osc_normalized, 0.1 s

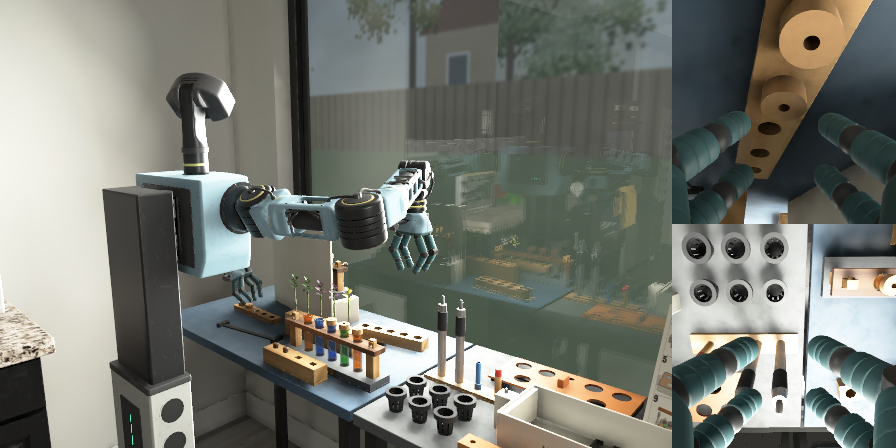R 383 -418 340, 0 0 -100, 0 100 0, 28, tips 18 -23 131, 19 22 131, -19 22 131, -19 -22 131. L 475 388 59, 11 -49 -86, 97 22 0, 39, tips 18 28 131, 19 -28 132, -19 -27 131, -19 28 131. Base. Camera -636 -1184 673, 69 70 -18, 71 -71 -2

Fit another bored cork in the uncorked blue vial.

[0.000, 0.000, 0.000, 0.000, 0.000, 0.000, 0.49, 0.000, 0.000, 0.000, 0.000, 0.000, 0.000, 0.000, 0.000, 0.000, 0.000, 0.000, 0.000, -0.001, 0.002, -0.008, 0.000, 0.000, 0.000, 0.30, 0.000, 0.000, 0.000, 0.000, 0.000, 0.000, 0.000, 0.000, 0.000, 0.000, 0.000, 0.000, 0.000, 0.000, 0.000]
